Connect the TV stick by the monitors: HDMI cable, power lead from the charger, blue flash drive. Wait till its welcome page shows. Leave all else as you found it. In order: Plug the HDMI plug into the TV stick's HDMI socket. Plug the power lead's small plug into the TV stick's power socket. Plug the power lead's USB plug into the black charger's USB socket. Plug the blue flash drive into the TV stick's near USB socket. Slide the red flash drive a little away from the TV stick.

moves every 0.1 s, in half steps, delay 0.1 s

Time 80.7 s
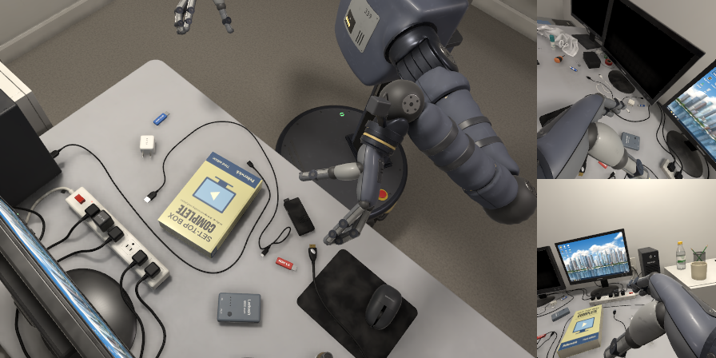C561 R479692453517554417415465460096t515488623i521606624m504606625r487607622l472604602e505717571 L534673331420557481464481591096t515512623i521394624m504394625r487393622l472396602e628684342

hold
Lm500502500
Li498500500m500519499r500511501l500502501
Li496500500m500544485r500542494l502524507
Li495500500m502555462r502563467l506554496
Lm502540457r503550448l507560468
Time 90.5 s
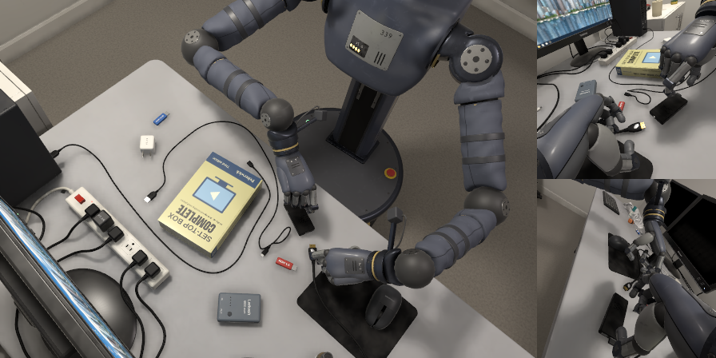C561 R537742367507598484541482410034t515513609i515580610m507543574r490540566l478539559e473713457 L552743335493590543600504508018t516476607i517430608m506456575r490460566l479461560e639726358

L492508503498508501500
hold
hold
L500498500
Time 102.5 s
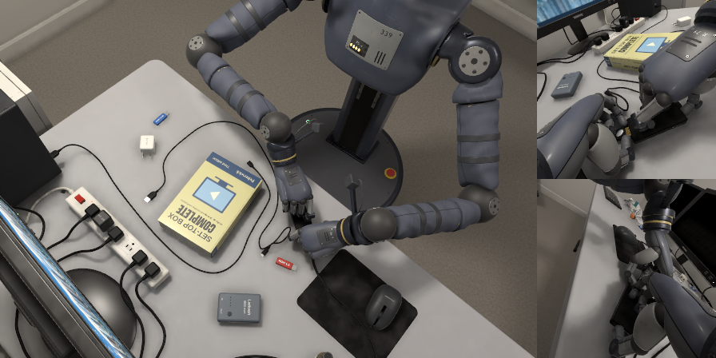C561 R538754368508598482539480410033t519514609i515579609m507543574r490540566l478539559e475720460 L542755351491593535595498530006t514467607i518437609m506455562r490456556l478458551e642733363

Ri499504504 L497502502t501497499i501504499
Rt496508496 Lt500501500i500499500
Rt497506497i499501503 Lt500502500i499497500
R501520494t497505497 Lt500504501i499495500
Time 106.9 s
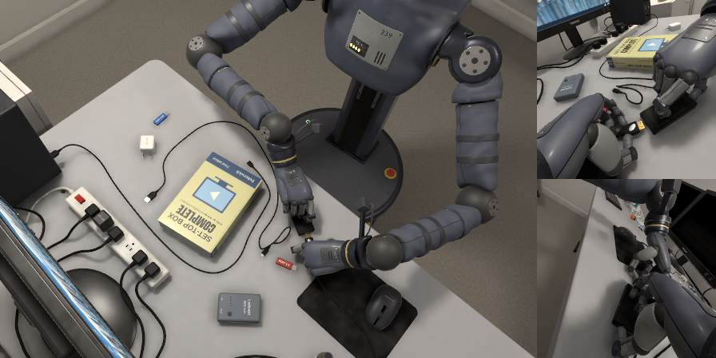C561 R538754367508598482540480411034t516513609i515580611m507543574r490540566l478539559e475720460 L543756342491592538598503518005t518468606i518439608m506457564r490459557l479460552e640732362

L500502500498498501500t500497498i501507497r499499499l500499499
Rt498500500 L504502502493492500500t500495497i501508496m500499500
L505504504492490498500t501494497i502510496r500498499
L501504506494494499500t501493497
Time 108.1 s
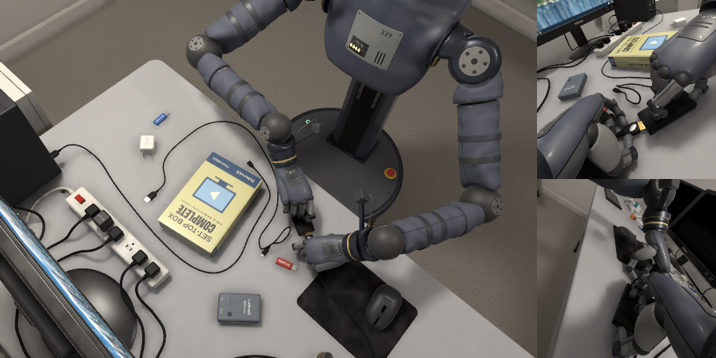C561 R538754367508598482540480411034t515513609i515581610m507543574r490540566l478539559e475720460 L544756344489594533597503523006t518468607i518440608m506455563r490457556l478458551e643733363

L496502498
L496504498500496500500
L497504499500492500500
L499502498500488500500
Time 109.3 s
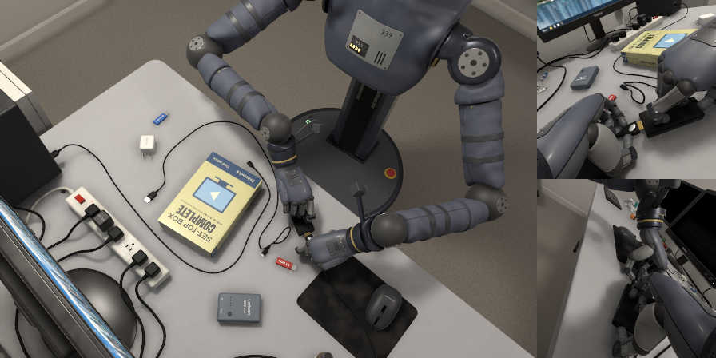C561 R538754367508598482540480411034t516513609i515579610m507543574r490540566l478539559e475720460 L544756344484594531592503539005t517468607i518440609m506455562r490457556l478458551e646734365

R500520500 L499502506503494493500
Rt500501500i499502503 L494502506501508497500
R502520499i499503503 L491502508500516500500
R501520497 L495502510501502502500
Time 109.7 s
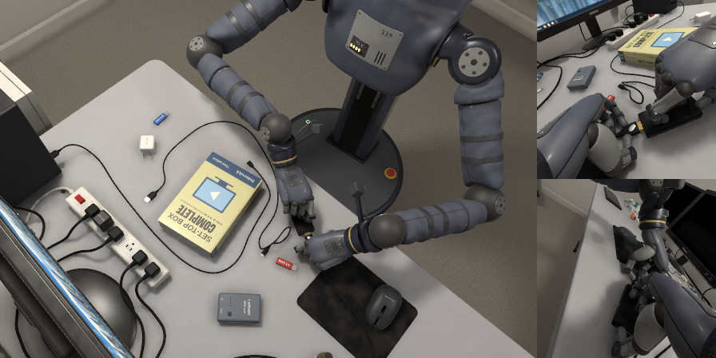C561 R538754366508598482540480411033t516513609i515579610m507543574r490540566l478539559e475720459 L544756345487594532593501536005t517468607i518440609m506455562r490457556l478458551e645733364

Rt500501500i499504503 L497502511501494502500e508498502
L495504510502504496500
R501520497i499505503 L490504511504510491500
Ri499506503 L491502513504502491500
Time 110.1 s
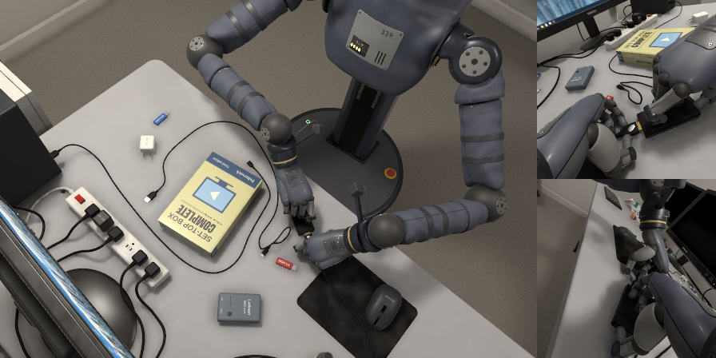C561 R538754366508598482540480411034t517512609i516578610m507543574r490540566l478539559e475720459 L544756345489594533593498536005t516468607i518440609m506455562r490457556l478458551e644732363

R501520497 L495502515503494493500
Rt499502500i499507504
Rt499503500i499507504 Lt506482489i504519488
hold
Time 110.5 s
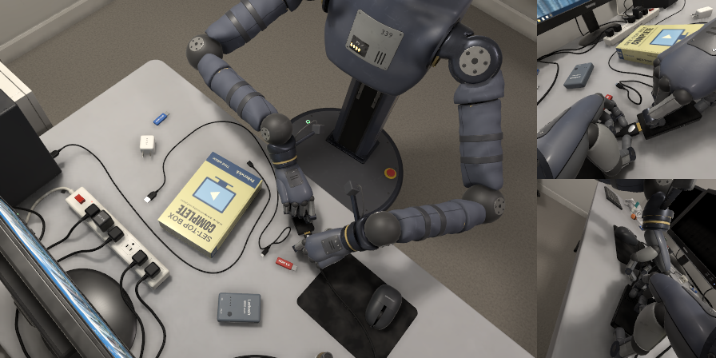C561 R538754366508598482540481411037t518511610i515582610m507543574r490540566l478539559e475720459 L544756346491594533592495539005t516468607i518440609m506455562r490457556l478458551e644732363

Rt499504499
hold
Rt499505499i500500503
hold
Ri500498503
Ri500497502 L495504510502500499500t506479487i505521486
Rt499505498i500496502 L496504512502500496500t506477485i505523484
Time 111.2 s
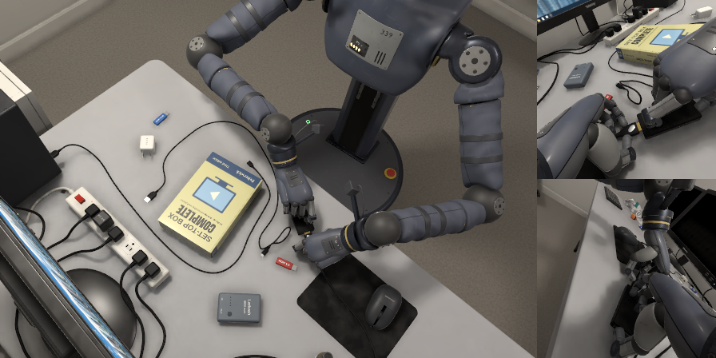C561 R538754366508598482540480411037t518512610i515585611m507543574r490540566l478539559e475720459 L544756346491594533592495539005t516468607i518440609m506455562r490457556l478458551e644732363

R501522494t499506498 L494504513502500496500
R503522493i500495502 L492504514502504499500
Ri501494501 L492504517501508502500
R502522492t499507497i501493501 L491504520500506504500t504477485i505524483
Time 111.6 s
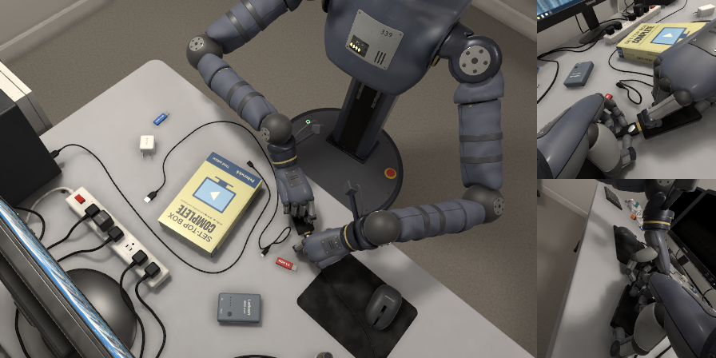C561 R538754366508598482541480411038t518511610i515584611m507543574r490540566l478539559e475720459 L544756346492594533592494540005t516468607i518440609m506455562r490457556l478458551e643732362

R504522491i501493501 L493504519500500504500
Ri501492501 L492506517502502499500
R504520491t499508497i501492501 L491506515502508496500
R503520489i501493501 L492506517
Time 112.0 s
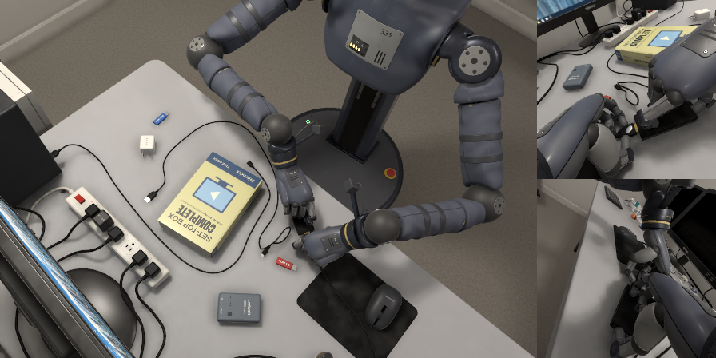C561 R538754366508598483540481411037t519511610i515582610m507543574r490540566l478539559e475720459 L543756347491594533592495538005t513467607i518439610m506455562r490457556l478458551e643732363

R504520488t498509496 L493506519502502499500
Ri500493501
Rt498511496
hold
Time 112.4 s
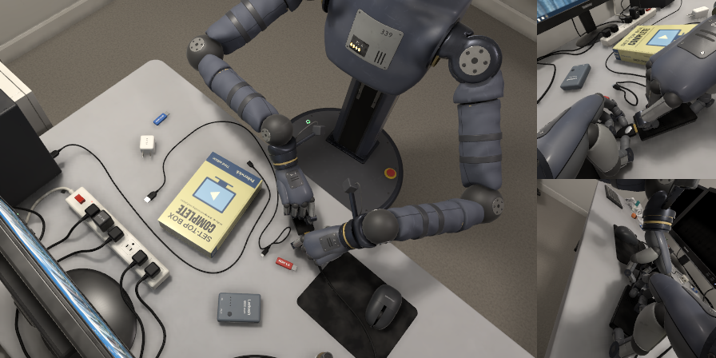C561 R538754366508598483541482410037t519510610i515581610m507543574r490540566l478539559e475719458 L543756347492594533592495538005t513467607i518439610m506455562r490457556l478458551e643732363

Rt498512495
Lt508476484i506526480
Rt498513495 L493506519503500498500t508475483i506527479
R504520488 L492508521t508475482
R504520488t497512495 L492506517502506499500
L491506520501510502500
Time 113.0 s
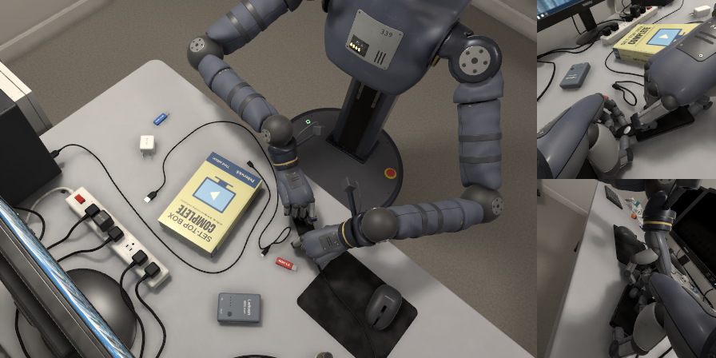C561 R539754365508598483540481410036t520511609i515580610m507543574r490540566l478539559e476720458 L543756348493594533592494538005t512467606i518439609m506455562r490457556l478458551e642732363

R503520486i500494502 L491506520500506504500
Rt495513494 L490506522500500504500
R505520485 L490506525503502501500
L489506524503506498500
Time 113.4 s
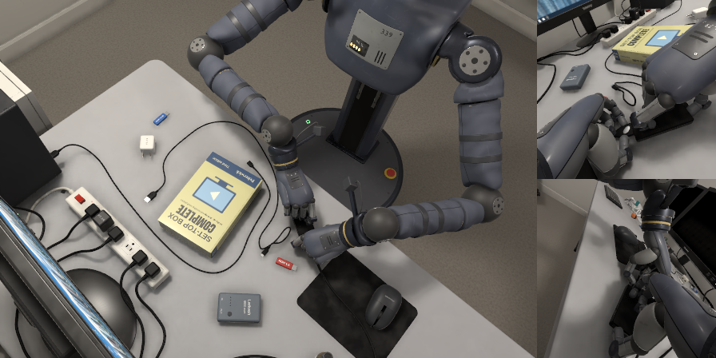C561 R539754365508598483540482410036t520511610i515580610m507543574r490540566l478539559e476719458 L543756348491594533592495538004t511466606i518438609m506455562r490457556l478458551e643732363

Ri500494503 L489508524503508498500
Rt494513494
Rt494514494i500495503
Rt494514493
Rt493514493 Lt509478485i506526481
R504518491 L492506517t509481488i506524484
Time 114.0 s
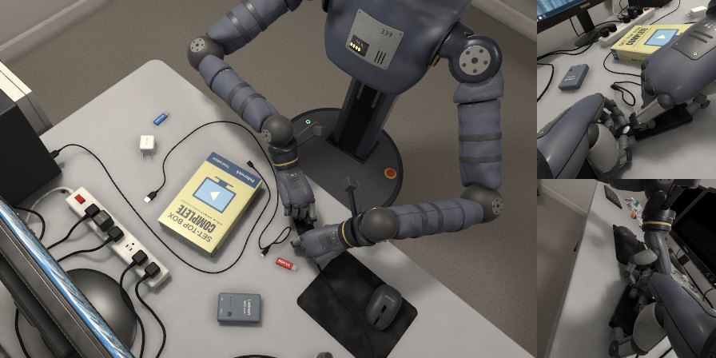C561 R539754365508598483540481410036t520511610i515580610m507543574r490540566l478539559e476720458 L543756348492594533593494537004t511466606i518438609m506455562r490457556l478458551e643732363

R501512494i500496502 L494504509t509483490i505522486
R500508500t493514492 L497502502t508485491i504520487
R499502503 L499502498t507486491i504519488
R498486504t495510494 L498502501t507486492i504518489
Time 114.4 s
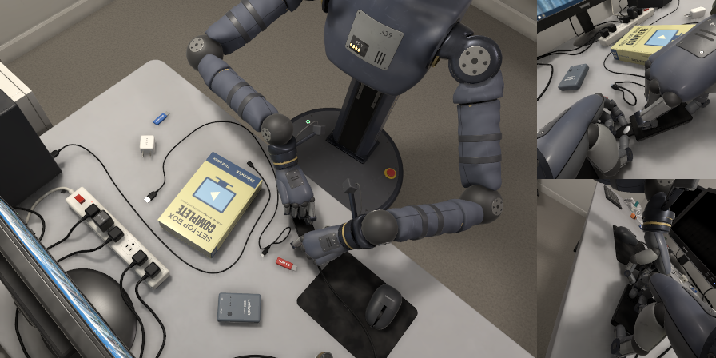C561 R538754366508598483540481410031t517517609i515581611m507543574r490540566l478539559e475719459 L543756347493594534593494536005t513467606i518439609m506455562r490457556l478458551e642732362

R497468507t496507495 L498500501t505486492
R497454514t498504497 L502500485500508500500t505487492i503516490
R496452519t499499500i500500499 L507502465500512500500i503516491
R497470514t501493504i500504498 L508500452500512500500t502489493i502514492
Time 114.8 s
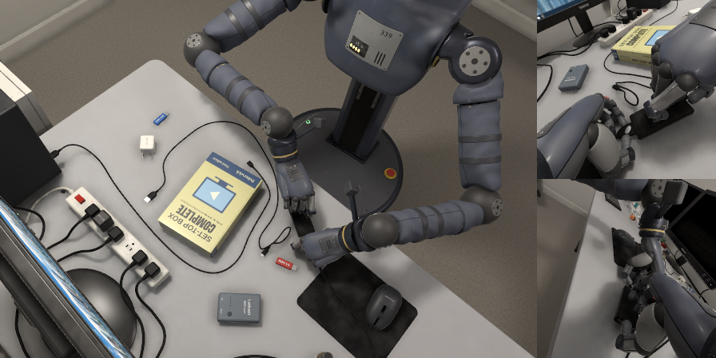C561 R537746369507598484540482410021t513524604i515576612m507543574r490540566l478539559e472715459 L544756344494594535594494532005t516467607i520439609m506455562r490457556l478458551e641730361

Rt502491505 L508500452500512500500t501493496i499510495
R500500500t502493504 L506500456498512501500t501494497i499509496
L507502465500510500500t502493496i502510495
Rt501498501 L504500481t500495497i501508496
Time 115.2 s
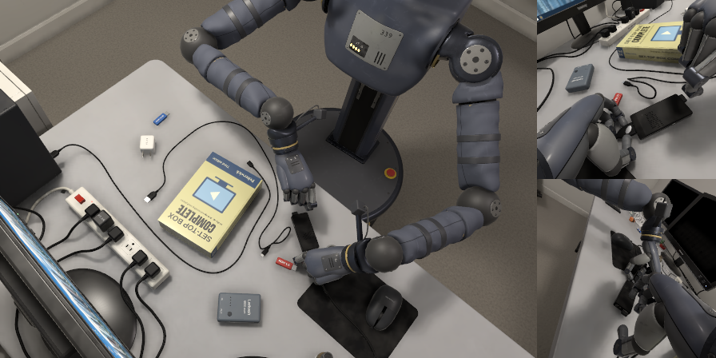C561 R537744370507599484541483410032t515515609i515580610m507543574r490540566l478539559e472714459 L545756335497594535597494524006t516468607i518439609m506455562r490457556l478458551e638728359

hold
hold
L500502500
Lt500496497i501506497
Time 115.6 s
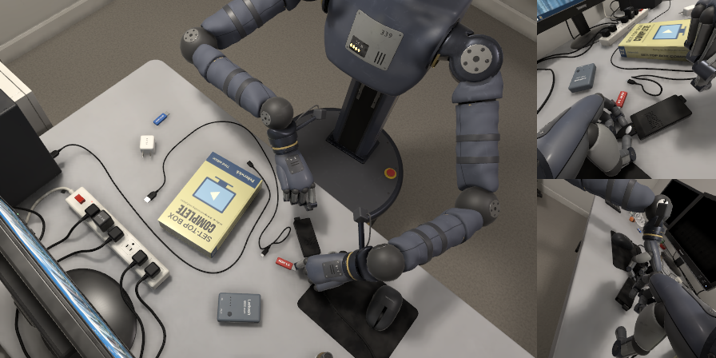C561 R537744370507599484541483410033t516513610i515580610m507543574r490540566l478539559e472714459 L546756333498594535597494523006t516468607i518439609m506455562r490457556l478458551e637727359

Lt500499499i500502499
Lt500501500i500499500
Lt500503500i500498500
Lt500504501i500497500
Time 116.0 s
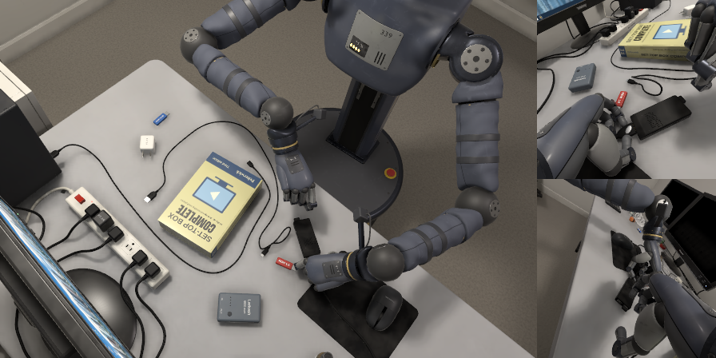C561 R537744370507599484541483410033t516513610i515580610m507543574r490540566l478539559e472714459 L546756333498594535597494523007t516468606i518438609m506455562r490457556l478458551e637727359

Lt500505502i500496500
Lt500507500i499492499m500501505r500502504l501502502
Lt501505499m500502507r500501503l500501503
Li499496499m500501508r500502507l500501504
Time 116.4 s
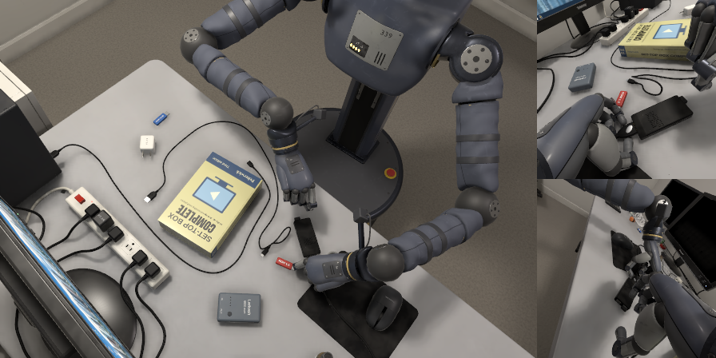C561 R537744370507599485541483410033t516513610i515580610m507543574r490540566l478539559e472714459 L546756333498594535597494523017t516476607i517431608m506456565r490458558l478459552e637728359

Lm500500506r500500504l500501503
Lm500500505r500500504l501503504
Lm500500503r500500502l501502503
Lr500500502
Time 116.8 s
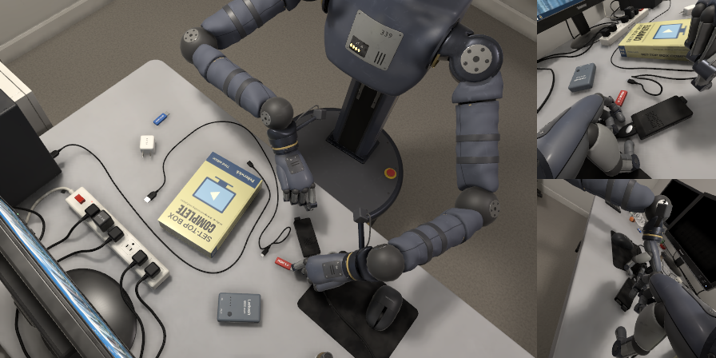C561 R537744370507599485541483410033t516513610i515580610m507543574r490540566l478539559e472714459 L546756333498594535597494523019t517477606i517429608m506457573r490459563l479461557e637728359

Ll500500501
Lr500501501l500500501
Lr500501501
Ll500499501
hold
L501498502
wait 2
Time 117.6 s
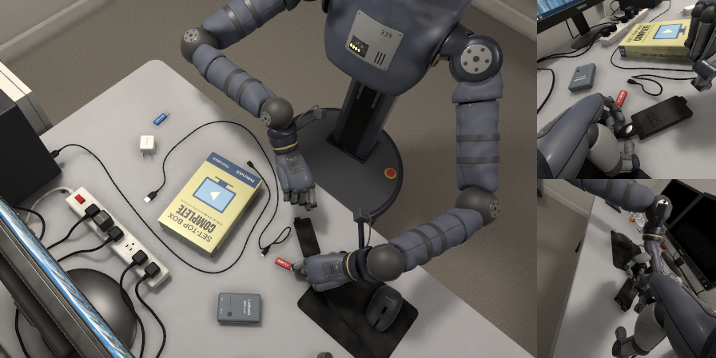C561 R537744370507599485541483410033t516513610i515580610m507543574r490540566l478539559e472714459 L546756333498594535597494523019t517477606i517429608m506457574r490460566l478461559e637728359

hold
R500496500 L500496500
R500484500e497480499 L500484500e502484499
R500468500e497464499 L500468500e502466499
R501454502e498456501 L500454500e502456499
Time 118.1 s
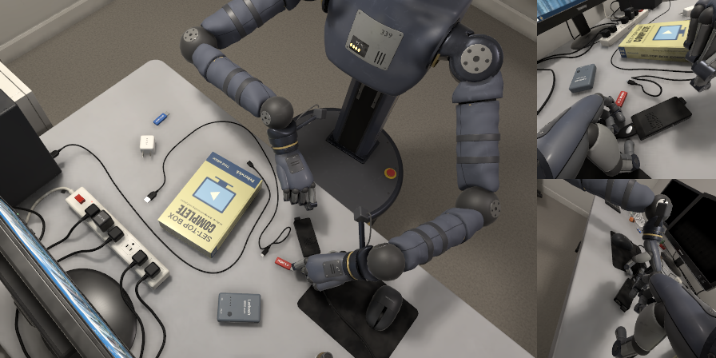C561 R537741370507599485541483410033t516513610i515580610m507543574r490540566l478539559e472710459 L546753333498594535597494523019t517477606i517429608m506457574r490460566l478461559e638724359

R501446502e499452498 L500446500e501454497
R500452500e499456498 L500452500e500458500
R500460500e500460500 L500460500e501460502
R500462500e500460500 L501460502e501460502
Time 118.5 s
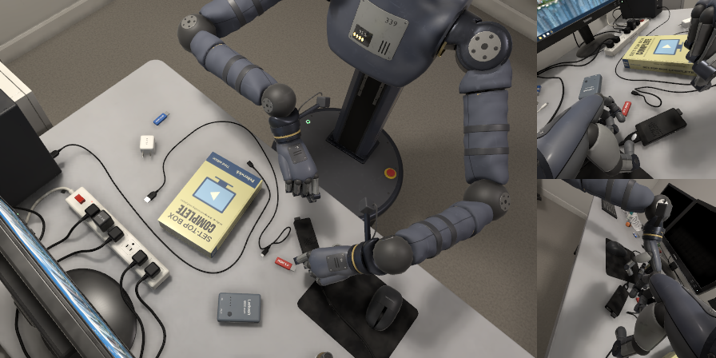C561 R537731370507599484541483410033t516513610i515580610m507543574r490540566l478539559e471700459 L546743333497594535597494523019t517477606i517429608m506457574r490460566l478461559e638714358

R500460500e500460500 L500460500e500460500
R500462500e500462500 L500464500e500462500
R500472500e501466502 L500472500e501466502
R500488500e502480503 L500486500e502478503
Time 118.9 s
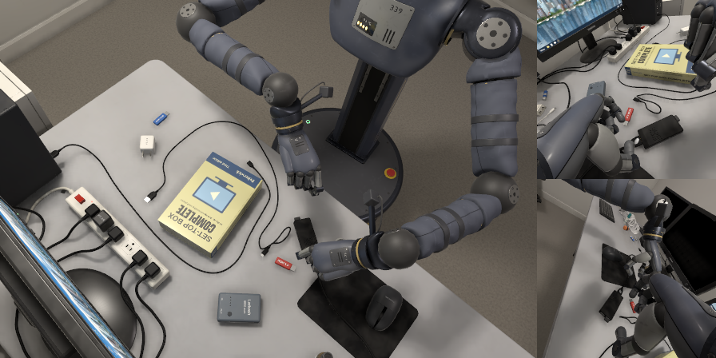C561 R537722370507599484541483410033t516513610i515580610m507543574r490540566l478539559e471692459 L546734333497594535597494523019t517477606i517429608m506457574r490460566l478461559e638706358

hold
hold
hold
hold
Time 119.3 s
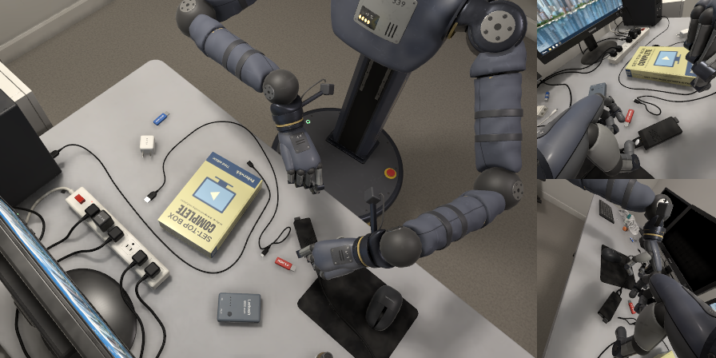C561 R537722370507599485541483410033t516513610i515580610m507543574r490540566l478539559e472691459 L546734333498594535597494523019t517477606i517429608m506457574r490460566l478461559e638705359

B500500501
B502500507
B505500520
L502500499 B509500535
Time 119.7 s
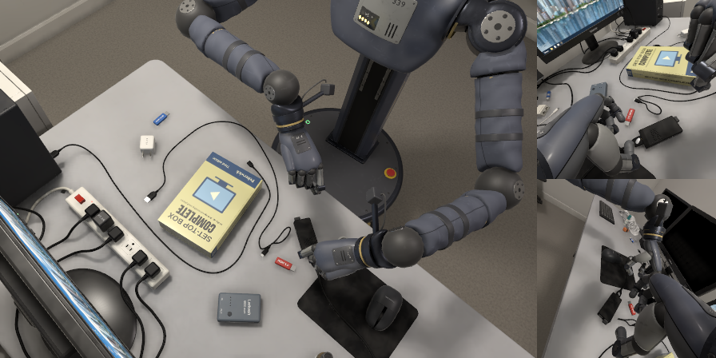C561 R538722369507599484542483411033t516513610i515580610m507543574r490540566l478539559e472691458 L547733333497594535597494524019t517477606i517429608m506457574r490460566l478461559e638705359

B513501549
R503500498 L503502498 B516501559
L503502498 B517501566
B518501569
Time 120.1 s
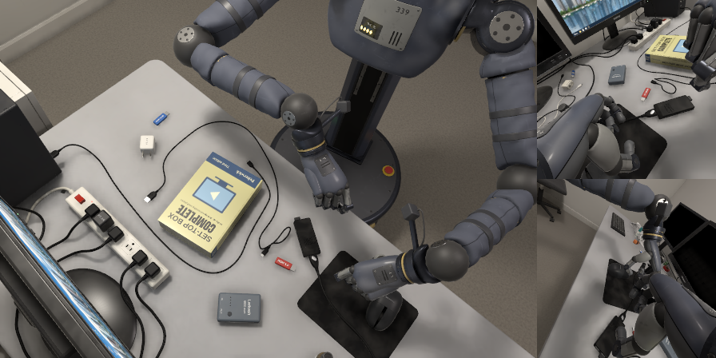C561 R553722356510599486555483418033t516513610i515580610m507543574r490540566l478539559e472691437 L567734322492594534592494539019t517477606i517429608m506457574r490460566l478461559e651705361

B519501571
B518501568
R502500499 B516501562
B514501553
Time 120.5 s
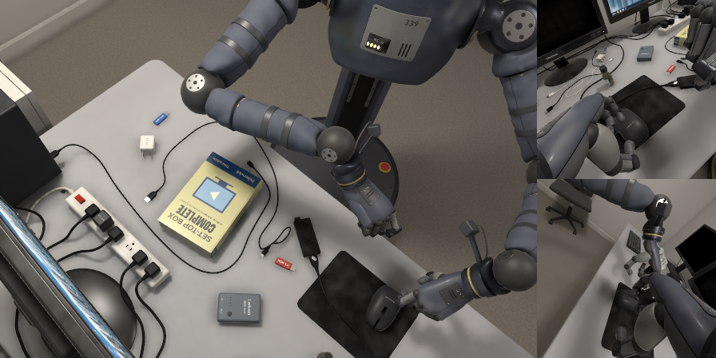C561 R577722342513599489573483433033t516513610i515580610m507543574r490540566l478539559e482691398 L600734311484594531580494559019t517477606i517429608m506457574r490460566l478461559e674705371

R499498503 B511501541
R497498502 L498498501 B507500527
L496498500 B503500512
R497498502
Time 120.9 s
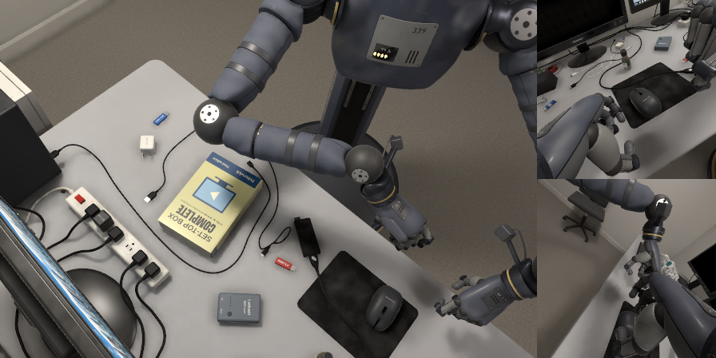C561 R588722338513599490578483440033t516513610i515580610m507543574r490540566l478539559e487691385 L613734310481594530575494566019t517477606i517429608m506457574r490460566l478461559e681705376

L497498502
hold
hold
hold
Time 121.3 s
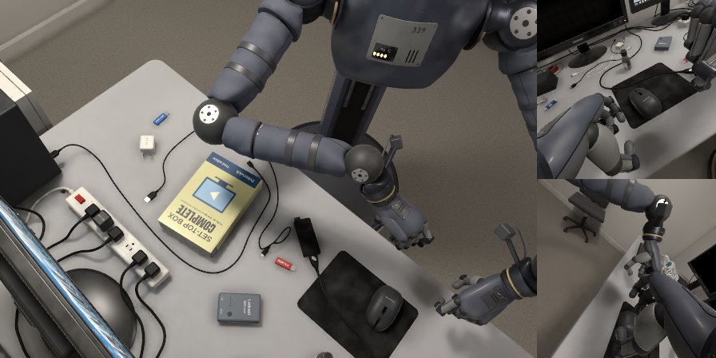C561 R587722338514599490578483440033t516513610i515580610m507543574r490540566l478539559e487691385 L612734310481594530575494566019t517477606i517429608m506457574r490460566l478461559e681705376

Lt501501503i500498504
Lt501508512i498489513
Lt500521517i498476516
Lt499530513i499474511
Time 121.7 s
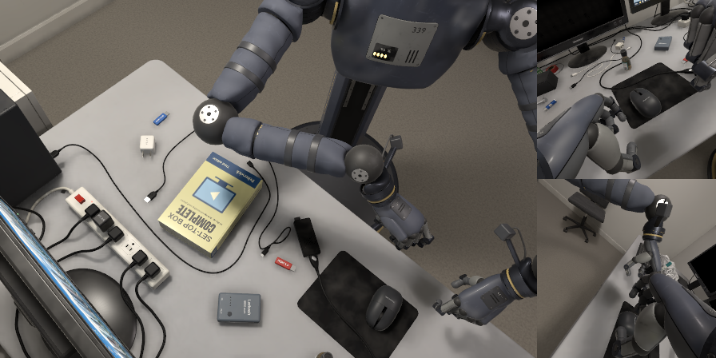C561 R587722338514599490578483440033t516513610i515580610m507543574r490540566l478539559e487691386 L612734310481594530575494566035t518486619i515415622m506457574r490460566l478461559e681705376

Lt499526504i501480502
Lt498514499i501490499
Lt499506499
hold
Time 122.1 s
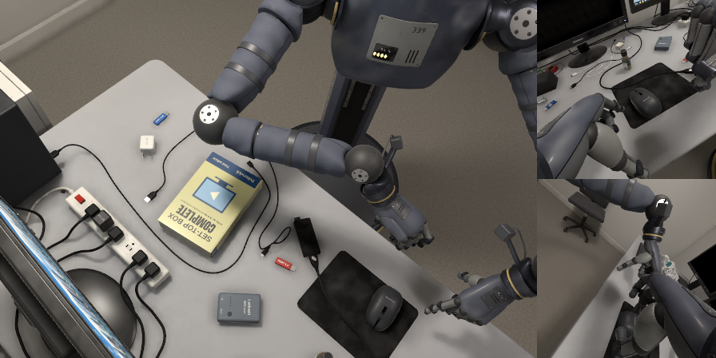C561 R587722338514599490578483440033t516513610i515580610m507543574r490540566l478539559e487691386 L612734310481594530575494566071t515512623i515395624m506457574r490460566l478461559e681705376

hold
hold
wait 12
R493502500502512499500t501505497i501494497 L489500512501492502500t500490502i500512502
R484504501502524499500t502512497i502489498 L475502525501484502500t500485502i500518502
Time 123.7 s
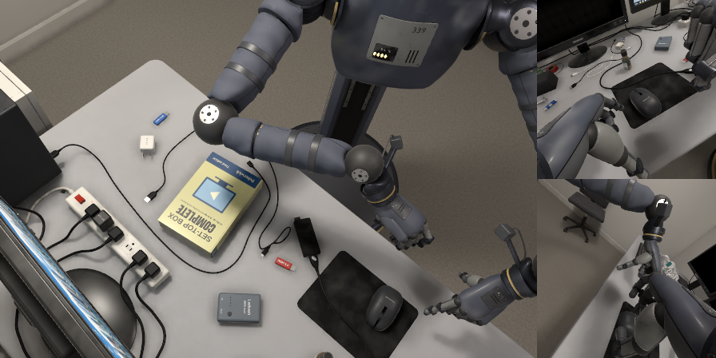C561 R587722338514599490578483439033t516514609i515580610m507543574r490540566l478539559e487691386 L612733310481594530574494567071t515512623i515395624m506457574r490460566l478461559e681705376

R478506502502530499500i501490498 L467502535502478503500t500486501i500515501
R475504502503534498500t501510499 L462500538500476504500i500511500
R474498500503536498500t500503500i500499500 L459502540500474504500i500511500
R474492500503536498500t499497499i501497499m500500499r500500499 L458504543501472506500t499497498i499511500
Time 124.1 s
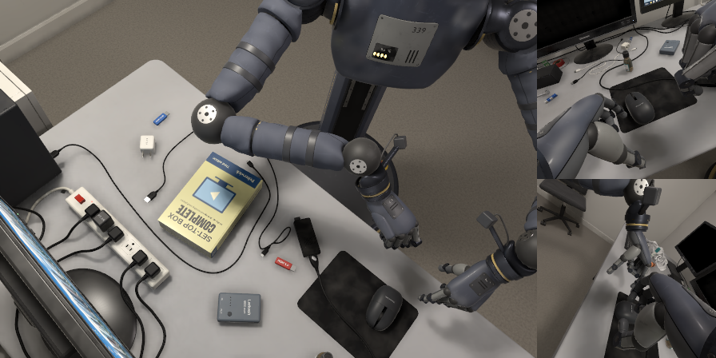C561 R582723338512599489561484422015t517526607i517569608m507543574r490540566l478539559e486694388 L604734317474593526562495578045t516496625i515415626m506457574r490460566l478461559e684710381

R474488500502536496500t499495500i500497500m499500500r500501500 L458504543501472506500t499490500i499512500
R475488502501538497500t500501500 L460502542500474504500t500488500i500512500
R475488502501538497500m500500501 L457502541500474504500t500489500i500506500
R475488502502536496500t501504500 L457502541503472505500t500490500i500507500
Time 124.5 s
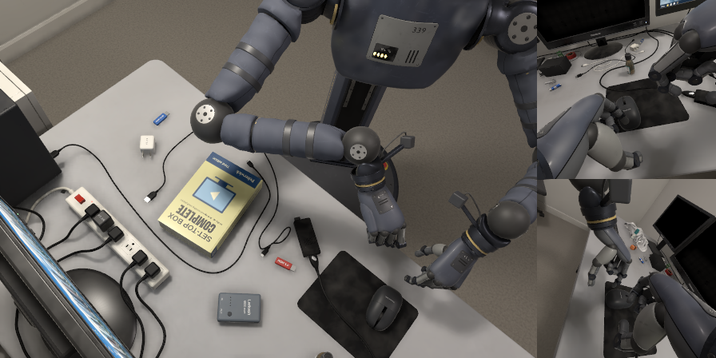C561 R576720338512598487536483408015t517525607i517566608m506543574r490541566l478539559e486696389 L595734326465592520545497589028t515486625i515430626m506457574r490460566l478461559e682715386

R474488500502536496500t501503498i501495498m500500499r500500499 L458502543503472505500t500490500
R474490500501536497500t501508497i502490496m500500497r500500497l501500497 L458504543500474504500t500490500
R475492502501536497500t500501500i500499500m500501500r500499500l501500500 L458504543499474506500t500495499i501508498
R475492502501536497500i499504502m500500502l500500501 L457502541499472506500t500498500i500500499
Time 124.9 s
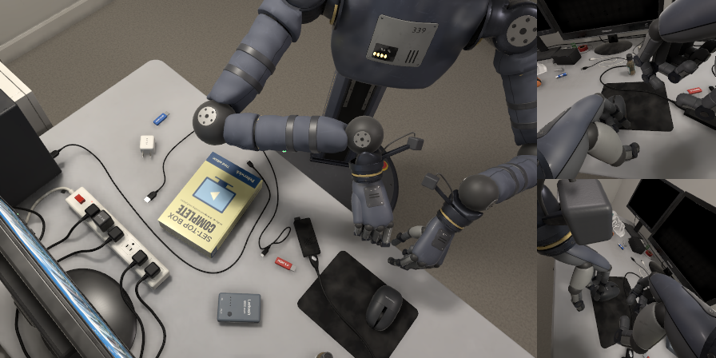C561 R571718338511598485512484402008t518529605i518561606m506543573r490541565l479539559e487697389 L586735334459590514528497596015t515475625i515434626m506457574r490460566l478461559e678721389

R474494500501536497500m500500502e508492490 L457502541500472504500t500498500
R476496499502536496500e505472482 L458504543500474504500
R477496500502536496500e499460479 L458504543499474503500i500499501
R475498502501536497500e499456479 L458502543498474504500
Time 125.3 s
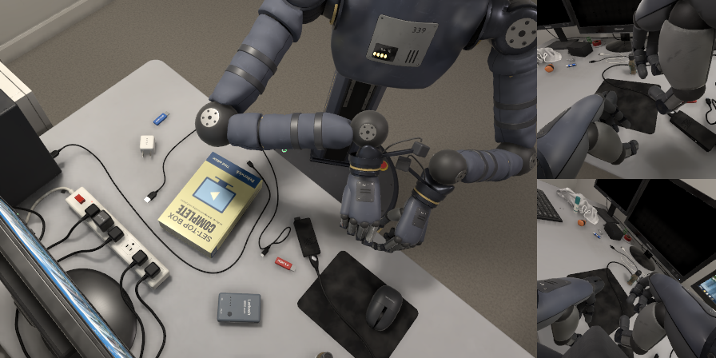C561 R565717338510598483484485402011t517529606i517565608m506543574r490540566l478539560e488695387 L577735343453588505507499600011t515472624i515435625m506456574r490460566l478461559e668729394

R474500500501536497500e500458481 L461502539498474504500
R474502500502538496500e503460482 L464502537499476503500
R474504500502538496500e505460482 L468502532499480503500
R474504500502536496500e505462485 L472502527499482503500
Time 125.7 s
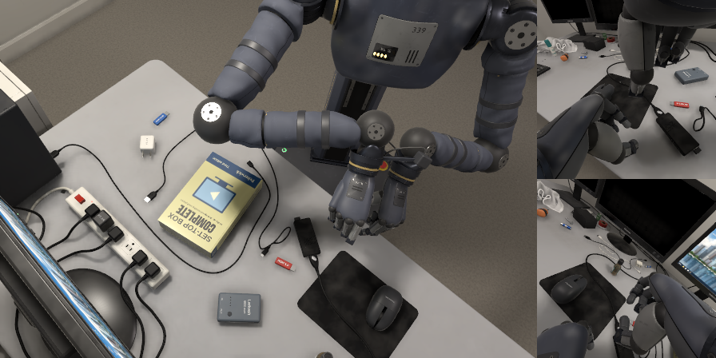C561 R560717338508598481457486411011t517529606i517565608m506543574r490540566l478539560e488686383 L568736351451587494488500599011t515472624i515435626m506457574r490460566l478461559e656735400

R477506500501536497500e505464485 L478502521499486503500
R475508502501536497500e508464486 L482502516498490501500
R475510502498536497500e509466487 L492502510
R476512499498536497500e507466489 L498500504500498500500
